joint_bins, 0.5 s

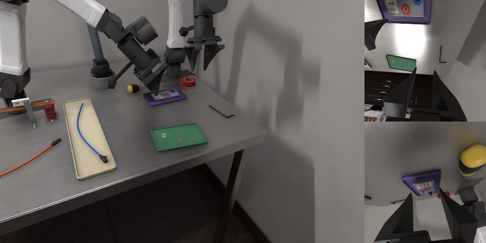R joints 67 15 110 17 79 -14, 213 110 45, 5 62 -78, -100 10 1, 63. L joints 17 -4 100 65 90 1, 334 218 152, 29 -9 -95, 28 96 0, 40. Camera 882 -234 425, -66 49 -57, 56 83 5

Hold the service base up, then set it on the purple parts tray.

128 119 85 204 135 123 215 128 128 128 128 128 128 136
